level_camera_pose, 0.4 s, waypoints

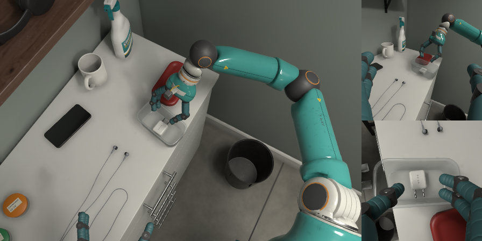R -34 861 392, -44 84 -32, -75 -14 65, 49, tips 0 -34 145, 12 32 146, -12 32 146. L -130 711 57, 14 7 99, 99 -7 -14, 126, tips 0 75 145, 12 -74 147, -12 -74 147. Camera 962, 1 92 39, 100 -2 0
R491715348456584468425486565049t500500500i500500500m500500500 L468678264514507599599493486126t500500500i500500500m500500500

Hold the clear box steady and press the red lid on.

R492714348457584468425486565049i500501500
